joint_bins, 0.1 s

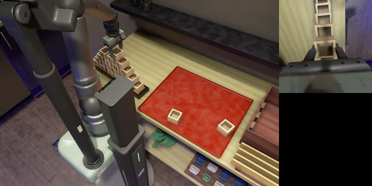R joints 40 12 -23 121 6 48 118, 235 -350 1005, 0 0 -100, 8 100 0, 56. Torso joints 525. Base. Camera -509 296 1795, 44 -47 -76, -78 -62 -7

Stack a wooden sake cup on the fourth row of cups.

128 128 128 128 128 128 128 108 128 128 128 128
